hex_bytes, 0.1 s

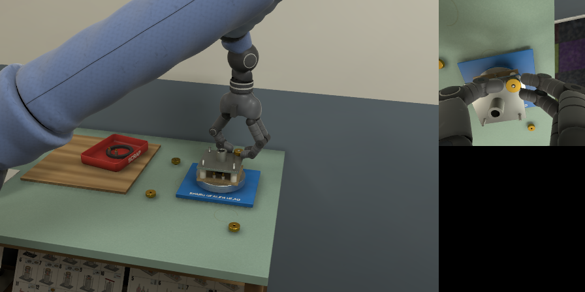R 69 533 1081, 0 100 0, 91 0 -42, 26, tips 0 -25 158, 15 23 160, -15 24 160. Base. Camera 620, 2 43 90, 100 -4 0

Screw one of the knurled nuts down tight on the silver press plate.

7FD8058067FF7FD694D3F800800800800800800800800800800800800
